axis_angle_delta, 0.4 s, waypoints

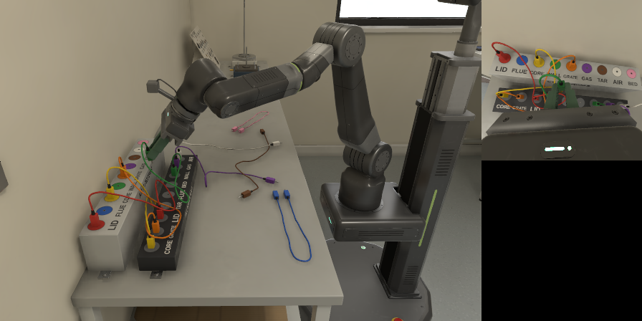R 699 276 185, 62 -2 -79, 15 -98 14, 13. Base. Camera 494 1053 567, -1 -89 -46, -100 1 0

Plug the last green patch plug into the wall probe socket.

position: 5.9 2.1 -1.8; rotation: 0.63 -0.50 -0.59 13.4; gripper: 0.0
base: 0.0 0.0 0.0
